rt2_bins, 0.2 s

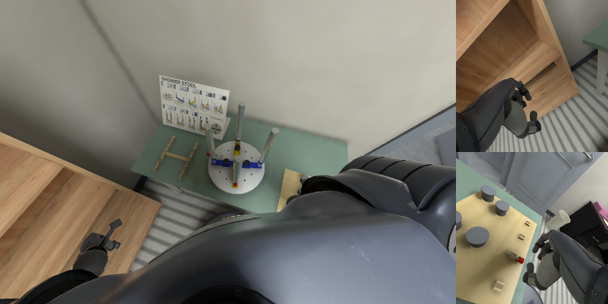R 58 -364 68, 6 -1 -100, -68 -73 -4, 13, tips 17 27 107, 17 67 108, 7 43 74, -10 40 66, -21 39 59. L 240 416 133, 0 0 -100, -64 -77 0, 14, tips 17 -27 106, 17 -67 108, 6 -44 74, -10 -40 66, -21 -39 60. Base. Head -20 62. Camera 110 -22 821, 44 -16 -88, -34 -94 0

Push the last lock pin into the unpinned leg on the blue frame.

0 125 125 127 124 130 127 220 128 128 128 128 128 128 128 128 128 128 128 128 128 128 128 128 128 128 128 128 128 219 128 128 128 128 128 128 128 128 128 128 128 128 128 128 128 128 128 128 128 128
